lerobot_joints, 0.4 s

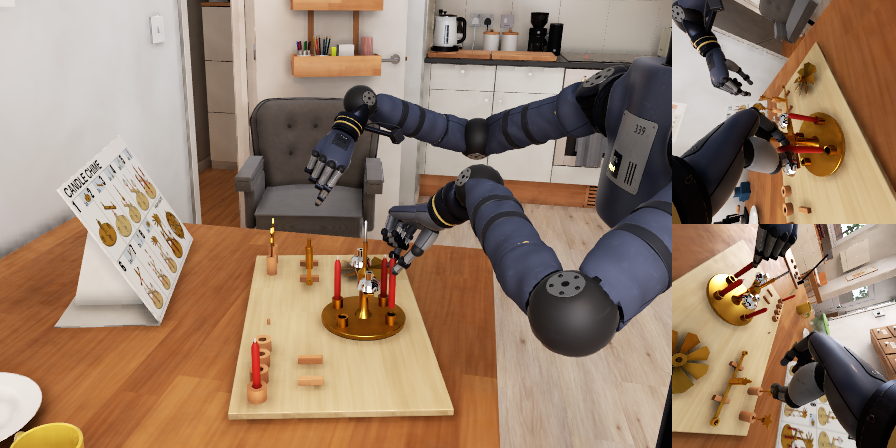R joints 53 46 -38 87 88 -70 -69, 626 -237 186, 43 3 -90, 8 99 7, 19, tips 15 23 124, 15 70 126, 6 43 74, -10 40 66, -21 39 60. L joints 61 32 -76 122 32 -65 9, 489 -8 138, 48 8 -87, -31 94 -9, 0, tips 15 -37 125, 16 -59 125, 7 -45 63, -10 -43 56, -22 -42 51. Torso joints 642. Base. Camera 582 1019 592, 1 -94 -35, -100 -1 1
{"right_j1.pos": 53.5, "right_j2.pos": 45.7, "right_j3.pos": -38.0, "right_j4.pos": 86.6, "right_j5.pos": 87.6, "right_j6.pos": -69.9, "right_j7.pos": -68.5, "right_grip.pos": 19, "right_thumb_x.pos": 15.0, "right_thumb_y.pos": 23.3, "right_thumb_z.pos": 124.1, "right_index_x.pos": 15.4, "right_index_y.pos": 70.1, "right_index_z.pos": 125.7, "right_middle_x.pos": 6.3, "right_middle_y.pos": 43.5, "right_middle_z.pos": 74.3, "right_ring_x.pos": -9.8, "right_ring_y.pos": 40.0, "right_ring_z.pos": 65.6, "right_little_x.pos": -21.4, "right_little_y.pos": 38.8, "right_little_z.pos": 59.6, "left_j1.pos": 60.8, "left_j2.pos": 31.9, "left_j3.pos": -75.7, "left_j4.pos": 121.6, "left_j5.pos": 32.4, "left_j6.pos": -64.6, "left_j7.pos": 9.1, "left_grip.pos": 0, "left_thumb_x.pos": 15.4, "left_thumb_y.pos": -37.4, "left_thumb_z.pos": 124.5, "left_index_x.pos": 16.3, "left_index_y.pos": -59.3, "left_index_z.pos": 125.5, "left_middle_x.pos": 6.6, "left_middle_y.pos": -44.7, "left_middle_z.pos": 63.2, "left_ring_x.pos": -9.9, "left_ring_y.pos": -43.1, "left_ring_z.pos": 55.7, "left_little_x.pos": -21.8, "left_little_y.pos": -41.5, "left_little_z.pos": 50.6, "t1.pos": 642.1, "forward.pos": 0.0, "left.pos": 0.0, "turn_left.pos": 0.0}

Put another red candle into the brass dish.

{"right_j1.pos": 53.5, "right_j2.pos": 45.7, "right_j3.pos": -38.0, "right_j4.pos": 86.6, "right_j5.pos": 87.6, "right_j6.pos": -69.9, "right_j7.pos": -68.5, "right_grip.pos": 20, "right_thumb_x.pos": 15.2, "right_thumb_y.pos": 23.1, "right_thumb_z.pos": 124.1, "right_index_x.pos": 15.4, "right_index_y.pos": 70.1, "right_index_z.pos": 125.6, "right_middle_x.pos": 6.3, "right_middle_y.pos": 44.2, "right_middle_z.pos": 74.3, "right_ring_x.pos": -9.9, "right_ring_y.pos": 40.0, "right_ring_z.pos": 65.8, "right_little_x.pos": -21.2, "right_little_y.pos": 38.8, "right_little_z.pos": 59.6, "left_j1.pos": 59.6, "left_j2.pos": 31.9, "left_j3.pos": -76.4, "left_j4.pos": 120.9, "left_j5.pos": 30.9, "left_j6.pos": -63.5, "left_j7.pos": 9.1, "left_grip.pos": 0, "left_thumb_x.pos": 17.1, "left_thumb_y.pos": -47.5, "left_thumb_z.pos": 121.5, "left_index_x.pos": 17.7, "left_index_y.pos": -49.0, "left_index_z.pos": 122.2, "left_middle_x.pos": 6.5, "left_middle_y.pos": -44.7, "left_middle_z.pos": 63.1, "left_ring_x.pos": -10.0, "left_ring_y.pos": -43.3, "left_ring_z.pos": 55.6, "left_little_x.pos": -21.4, "left_little_y.pos": -41.5, "left_little_z.pos": 50.5, "t1.pos": 642.1, "forward.pos": 0.0, "left.pos": 0.0, "turn_left.pos": 0.0}
